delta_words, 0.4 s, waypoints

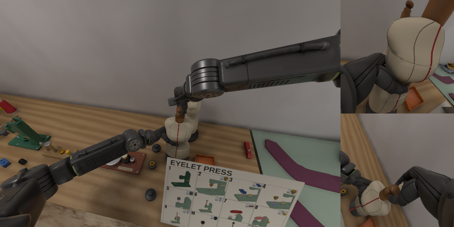R 36 342 348, 1 100 2, -34 -2 94, 18, tips 14 17 104, 12 58 105, 5 38 59, -9 35 52, -18 34 46. L 34 525 346, 86 47 -21, -24 0 -97, 58, tips 13 -7 105, 18 -81 107, 3 -74 106, -11 -76 103, -23 -76 91. Base. Camera 709, 0 73 69, 100 0 0

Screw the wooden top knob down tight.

R right 0 close 4t484504500i515497500m500500499r500500500l501500499 L away 1 tipaway 0 close 15t502472496i501504501m500509499r500504500l500500500 B500500500
